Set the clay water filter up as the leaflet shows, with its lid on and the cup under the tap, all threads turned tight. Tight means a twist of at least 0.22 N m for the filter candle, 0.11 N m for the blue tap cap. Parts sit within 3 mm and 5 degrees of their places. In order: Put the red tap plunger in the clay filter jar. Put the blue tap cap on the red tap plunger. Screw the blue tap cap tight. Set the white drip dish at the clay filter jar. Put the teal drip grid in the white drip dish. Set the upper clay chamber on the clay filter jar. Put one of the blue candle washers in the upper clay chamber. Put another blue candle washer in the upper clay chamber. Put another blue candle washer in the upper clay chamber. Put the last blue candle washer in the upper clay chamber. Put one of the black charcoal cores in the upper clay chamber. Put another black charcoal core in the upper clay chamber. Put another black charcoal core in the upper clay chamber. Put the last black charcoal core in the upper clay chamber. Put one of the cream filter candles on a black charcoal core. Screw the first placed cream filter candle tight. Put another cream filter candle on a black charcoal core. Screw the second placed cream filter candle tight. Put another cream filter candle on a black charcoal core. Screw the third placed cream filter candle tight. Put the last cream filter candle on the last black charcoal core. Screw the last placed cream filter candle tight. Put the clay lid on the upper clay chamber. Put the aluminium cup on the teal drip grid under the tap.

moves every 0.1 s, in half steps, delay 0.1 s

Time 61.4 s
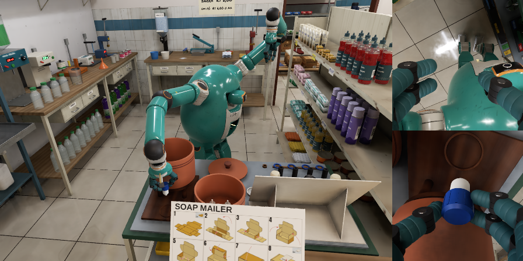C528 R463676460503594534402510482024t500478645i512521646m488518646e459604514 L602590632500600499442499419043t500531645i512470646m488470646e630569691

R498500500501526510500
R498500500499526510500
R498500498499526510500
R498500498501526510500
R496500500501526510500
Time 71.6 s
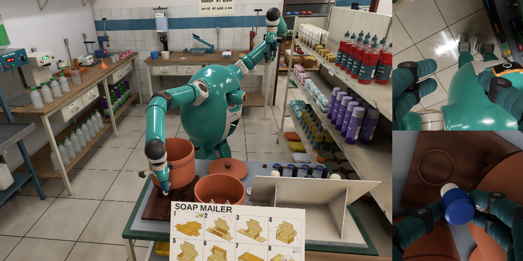C528 R464676460503595532466471589024t500478645i512520647m488518646e458604514 L603590632500600499442499419043t500531645i512470646m488470646e630569691

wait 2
R494498503t500505499i500496499m500496499
R494494501502496500500t500501500i500501500m500500501
R494484497501466490500t500499500i500502500m500502500
R493478495499434478500t500498500i500503500m500503500
R495484495499418472500t500497500i500504500m500503499
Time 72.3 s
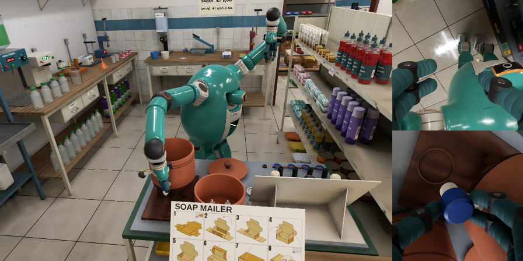C528 R463674460503594533456471585028t500476646i512521647m488520647e459605514 L602590632500600499442499419043t500531645i512470646m488470646e630569691

R498496498499416472500t500494500i500507500m500507500
R500500500499416472500t500496500m500506500
R500500500499416470500t500499499i500503499
R500506502499416470500
R500514504497418470500t500501500m500501500
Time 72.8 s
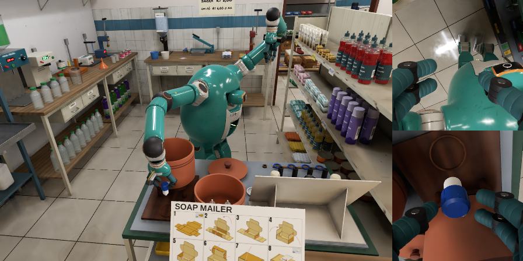C528 R462672459503594533404493527039t500471646i512527647m488526647e459606513 L602590632500600499442499419043t500531645i512470646m488470646e630569691

R501516506496416468500
R499514506499422472500
R498508502498452482500
R500504500499484494500
hold
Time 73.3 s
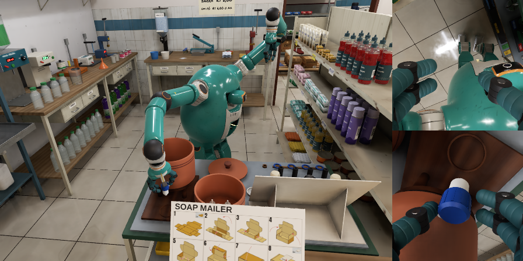C528 R462676460504594533410517461038t500472646i512527647m488527647e458605514 L602590632500600499442499419043t500531645i512470646m488470646e630569691

R502500500500500500500
Rt500505500i500496500m500495500
R500500500t500512500i500488500m500488500
hold
Rt500502499i500500499m500499499
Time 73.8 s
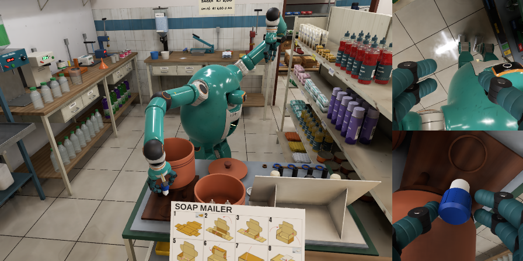C528 R462676460503594533410517459035t500474646i512526647m488525647e458605514 L602590632500600499442499419043t500531645i512470646m488470646e630569691

Rt500504497i500500498m500501498
Rt500509495i500496497m500499497
R498500500500502500500
R498500500500512504500t500512497i500493499m500495499
R496500498501522508500t500511497
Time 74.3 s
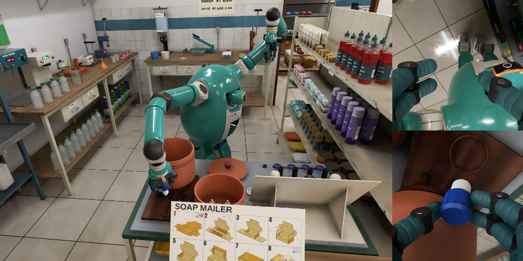C528 R463676460504594533410518459026t500477645i512521645m488518645e458605514 L602590632500600499442499419043t500531645i512470646m488470646e630569691

R496500498501528510500
R498500498501526510500
R498500498501516506500i500494498
hold
hold
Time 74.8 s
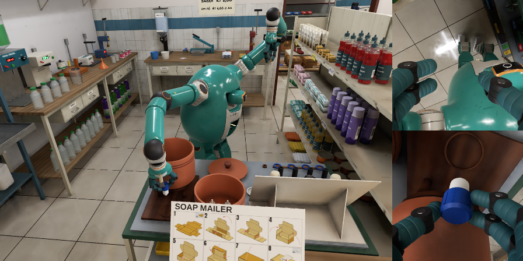C528 R463676460503594533403511478024t500477645i512521646m488516645e458605514 L602590633500600499442499419043t500531645i512470646m488470646e630569691

R496500498498512504500
R496500498499522508500
R496500496501526510500
R496502496501524508500
R496500498501514506500
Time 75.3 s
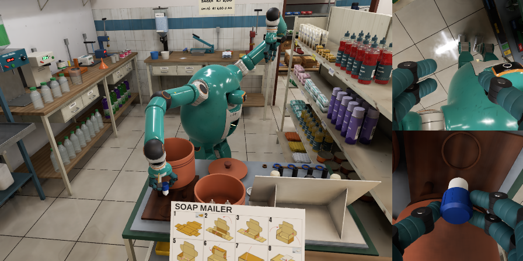C528 R463676460504594533401508488024t500477645i512520646m488517645e458605514 L602590633500600499442499419043t500531645i512470646m488470646e630569691

R496500498
hold
hold
R496500498498512504500
R496500498499520506500
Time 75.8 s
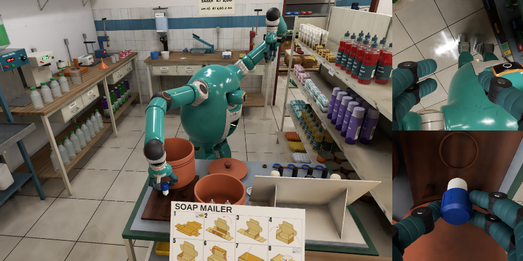C528 R463676460503594533400505496024t500477645i512520645m488517645e458605514 L602590633500600499442499419043t500531645i512470646m488470646e630569691

R496500498501522508500
R496500498501520508500
R496502496501512506500
hold
hold
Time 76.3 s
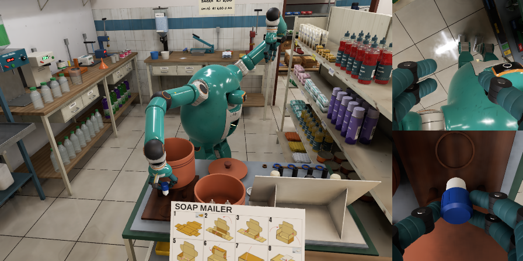C528 R463676460503594533401499512024t500478645i512520645m488517645e458605514 L603590633500600499442499419043t500531645i512470646m488470646e630569691

R496500498498514504500
R496500498499522508500
R494502497501516506500
R494502497
hold
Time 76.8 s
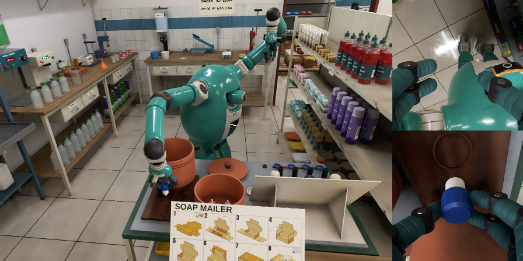C528 R463676461504594533402496521023t500478645i512520645m488517645e458605514 L603590633500600499442499419043t500531645i512470646m488470646e630569691

hold
R498502498500500500500
hold
R498502498
hold
Rt500506498i500497499m500498499
Rt500501500i500499500m500499500
Rt500499500i500501500m500501500
Rt500497500i500502500m500503500
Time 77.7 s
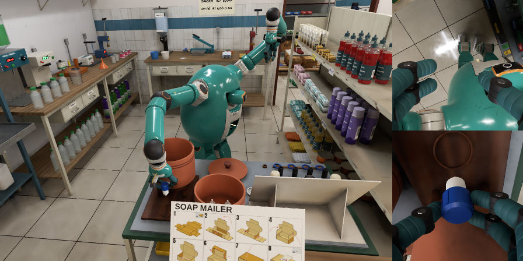C528 R463676461504594534402497521024t500477645i512521646m488517645e458605514 L602590633500600499442499419043t500531645i512470646m488470646e630569691

Rt500497500i500504500m500504500
Rt500496499i500505500m500507500
Rt500496500i500504501m500507501
Ri500503501m500506501
Rt500499500m500504501
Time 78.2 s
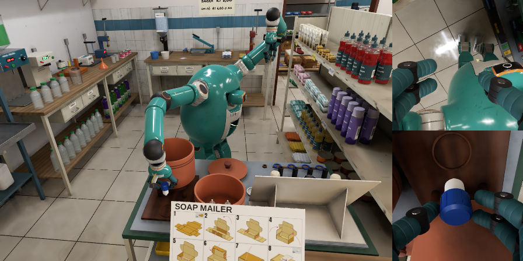C528 R463676460504594533402496522036t500472645i512526646m488524646e458605514 L602590632500600499442499419043t500531645i512470646m488470646e630569691

hold
Ri500501500
hold
Rm500501500
R500496500t500493500i500507500m500508500
R498488498498502502500t500485500i500515500m500516500
R494474503496502502500t500480500i500520500m500520500
R493458511490500501500t500485500
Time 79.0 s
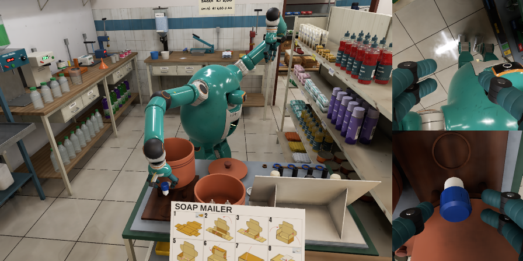C528 R462674460503594533403496523056t500463645i512536647m488536646e458605514 L602590632500600499442500419043t500531645i512470646m488470646e630569691

R496444517482494500500m500509500
R500436520477484497500
R506434519477474493500
R516438514481462490500
R525444511487452489500
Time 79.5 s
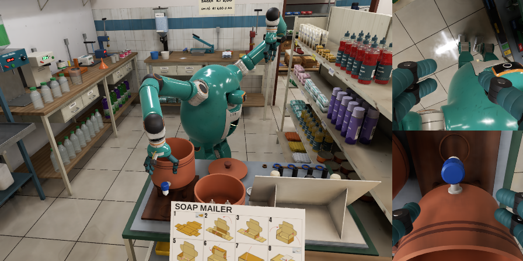C528 R462658465503599515400502508079t500451645i512548647m488548646e448589527 L602590633500600499442500419043t500531645i512470646m488470646e630569691

R534450512489448489500
R540456515489448489500
R546466519489448489500
R551480520489448491500
R555492520487446491500
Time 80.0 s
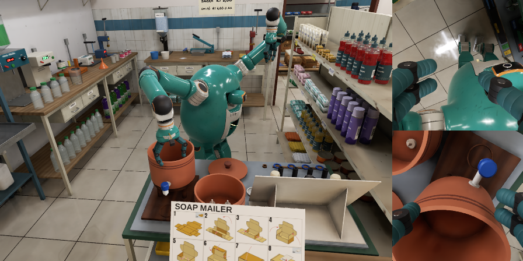C528 R472647468507600506407509463080t500451645i512548647m488548646e444583535 L602590632500600499442500419043t500531645i512470646m488470646e630569691

R555502520487446493500
R555512520487446493500
R557520520487448493500
R554524518485448496500
R554524518485448496500e492512499
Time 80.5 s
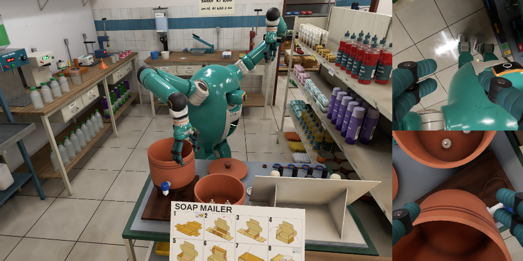C528 R489649474512599497443505418080t500451645i512548647m488548646e442582539 L602590632500600499442500419043t500531645i512470646m488470646e630569691

R554524518484446498500
R554524518484448498500
R554524518484448500500
R556524518484448500500
R556524518482448500500
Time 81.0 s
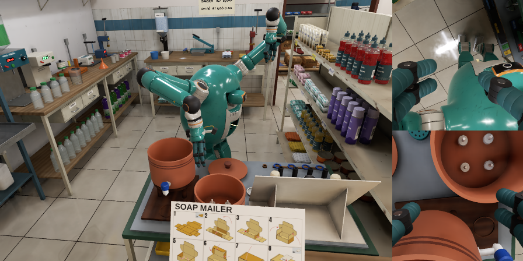C528 R504655479517598489490490401080t500451645i512548647m488548646e441584537 L602590632500600499442499419043t500531645i512470646m488470646e630569691

R554524518482448502500
R554524518480448502500
R554524518480448502500
R554524518480448504500
R554524518481450506500
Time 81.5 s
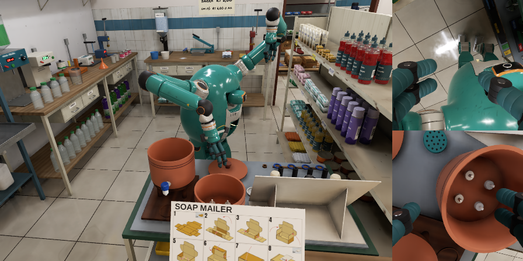C528 R520662484523595481539473412080t500451645i512548647m488548646e444587533 L602590632500600499442500419043t500531645i512470646m488470646e630569691

R554524518481450506500
R552524518479450508500
R552528516477450509500
R548532515477452509500
R542538515479452510500
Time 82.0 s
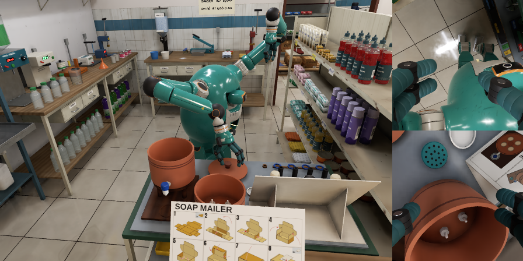C528 R535669488527592473577462448080t500451645i512548647m488548646e450591525 L602590632500600499442500419043t500531645i512470646m488470646e630569691

R538544514477452511500
R536550512475452511500
R531552510477452513500
R529552511476452515500
R529554511474452515500
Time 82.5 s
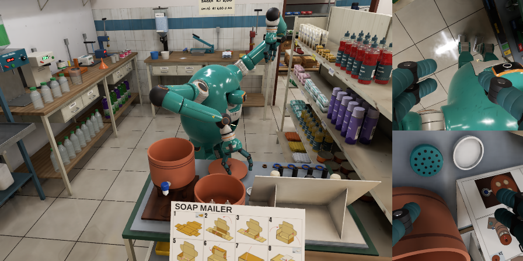C528 R545682492531589466594466497080t500451645i512548647m488548646e457599516 L602590632500600499442500419043t500531645i512470646m488470646e630569691

R531554510476454515500
R531552510476456515500
R527548509476460515500e536538478
R521538508479466512500
R517526506485476510500
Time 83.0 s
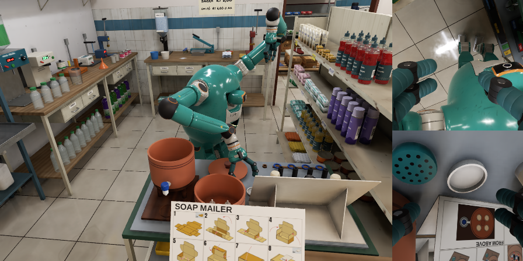C528 R553696494534584458589485542080t500451645i512548647m488548646e466611509 L602590632500600499442500419043t500531645i512470646m488470646e630569691

R511516505491486505500
R504508502496494502500
R500502500
hold
hold
R504508498
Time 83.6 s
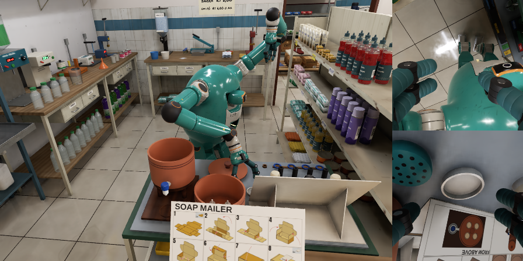C528 R555699495535583457585491551080t500451645i512548647m488548646e470615507 L602590632500600499442499419043t500531645i512470646m488470646e630569691

R509518493
R516530486
R522536481
R520536482498498500500
R516532484
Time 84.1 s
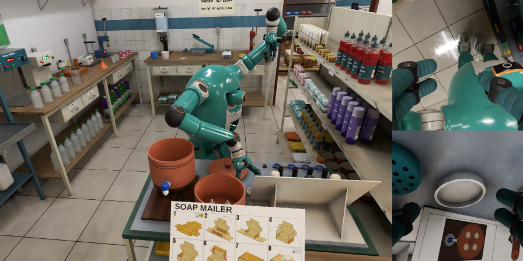C528 R559706492535583457585491551080t500451645i512548647m488548646e473620506 L602590632500600499442499419043t500531645i512470646m488470646e630569691

R511522489
R507512493
hold
R500502500
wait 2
Rt500510500i500492500m500491500
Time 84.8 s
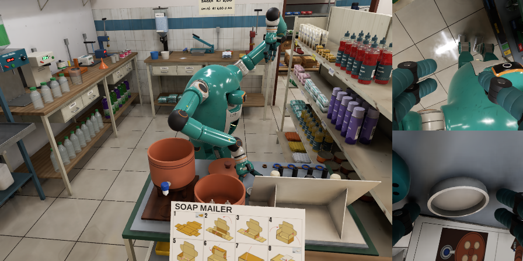C528 R561710490535583456585491552080t500451645i512548647m488548646e476624505 L602590632500600499442499419043t500531645i512470646m488470646e630569691

Rt500513500i500488500m500488500
Ri500488500m500488500
Rt500503500i500498500m500499500
Rt500503500i500497500m500498500
Rt500506499i500495499m500496499
Rt500509499i500493499m500493499
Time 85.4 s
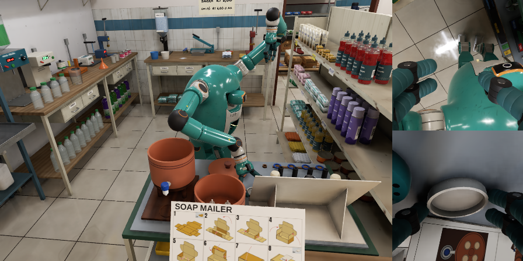C528 R561710490535583456585491552061t500461645i512539647m488538647e476624505 L602590632500600499442499419043t500531645i512470646m488470646e630569691

hold
Rt500509499i500490499m500494500
Ri500489499
Rm500496500
Rt500509499i500488499
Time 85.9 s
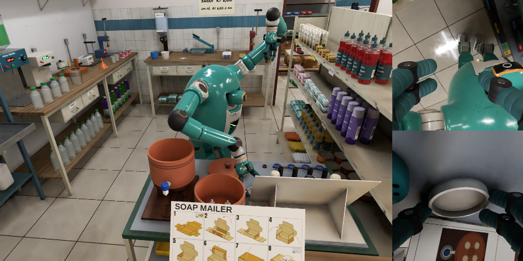C528 R561710490535583456585491552053t500464645i512539646m488529646e476624505 L602590632500600499442499419043t500531645i512470646m488470646e630569691

hold
R500494500
R500482500
R500460500
R500436498
R500412498500500502500
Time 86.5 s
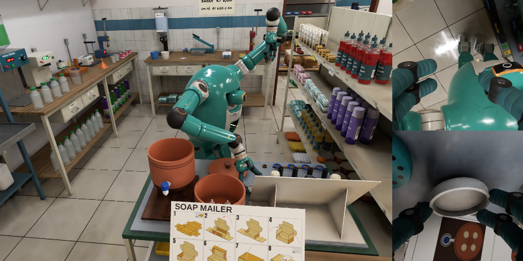C528 R561704490535583456585491552052t500465645i512539647m488528646e475621505 L602590632500600499442500419043t500531645i512470646m488470646e630569691

R500394498
R500384498
R498382498
R498380500
R498380498
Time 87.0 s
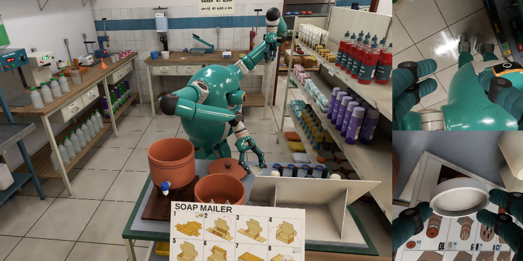C528 R560673489535583456585492552052t500465645i512539647m488528646e468606509 L602590632500600499442500419043t500531645i512470646m488470646e630569691

R498386498
R498398498
R500416498
R500440498
R500466498
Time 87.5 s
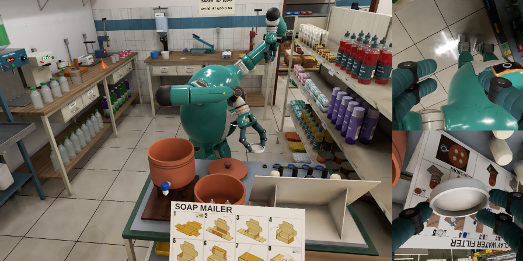C528 R560646489535583457585492552052t500465645i512539647m488528646e464598513 L602590632500600499442499419043t500531645i512470646m488470646e630569691

hold
hold
hold
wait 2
B496497496
B488492490
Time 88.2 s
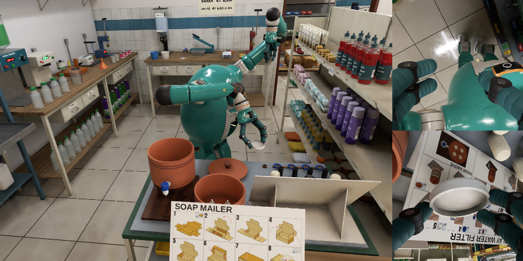C528 R560643489535583456585492552052t500465645i512539647m488528646e464598513 L602590632500600499442499419043t500531645i512470646m488470646e630569691

B480487482
B472483475
R494498501 B465478469
B459474465
B454471460
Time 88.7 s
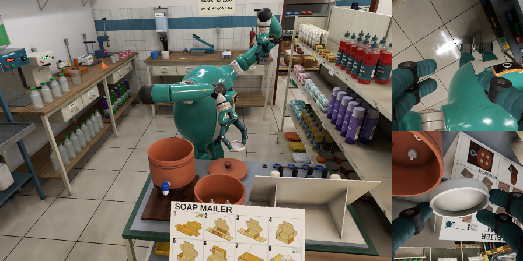C528 R534643488531583454589492545052t500465645i512539647m488528646e441598519 L588590628500600499435499424043t500531645i512470646m488470646e619569684

B450469455
B447468453
B445467452
B446467453
B448468454
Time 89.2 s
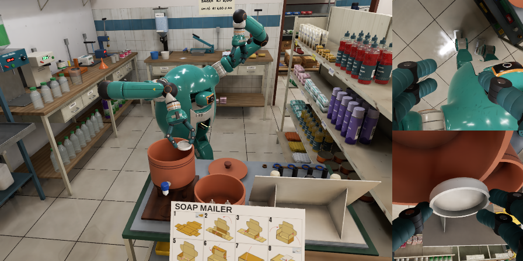C528 R475643493523583449595492529052t500465645i512539647m488528646e389598540 L552590621500600500423500436043t500531645i512470646m488470646e593569671

B449469455
B453472459
B457474462
B465478468
B471481474
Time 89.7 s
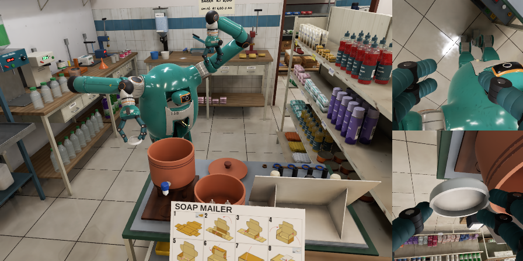C528 R421643507514583446599492513052t500465645i512539647m488528646e344598568 L517590622500600499414500449043t500531645i512470646m488470646e567569664

B478486481
B486491488
B495496495
B499498500
B500497504
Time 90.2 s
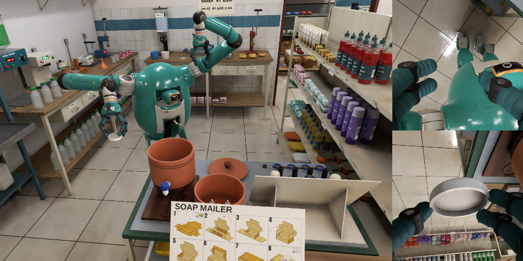C528 R400643516511583445599492507052t500465645i512539647m488528646e327598581 L504590623500600499411500455043t500531645i512470646m488470646e556569662

B498493508
B497488511
B496485513
B495482516
B494479519
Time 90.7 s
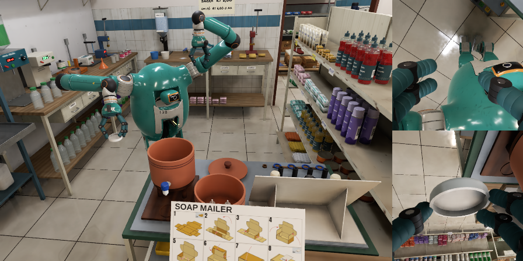C528 R401643513512583446599492510052t500465645i512539647m488528646e325598576 L502590624500600499412499453043t500531645i512470646m488470646e551569664

B494477522
B494475525
B493472527
B492469529
B492467531
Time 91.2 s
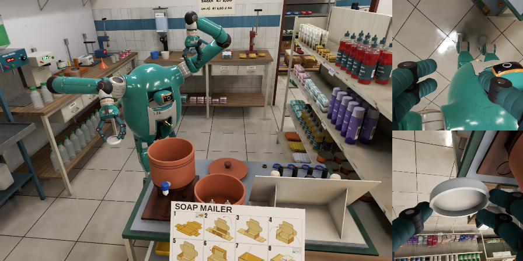C528 R401643507517583447598492519052t500465645i512539647m488528646e320598563 L491590626500600499417499445043t500531645i512470646m488470646e537569671

B492466532
B492465533
B491463535
B491462536
B491462536
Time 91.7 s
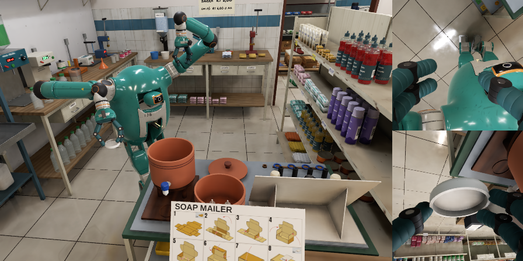C528 R402643498523583450595492531052t500465645i512539647m488528646e314598543 L476590628500600499424499434043t500531645i512470646m488470646e516569679

B491461537
B491461537
B491462536
B491463535
B491463535
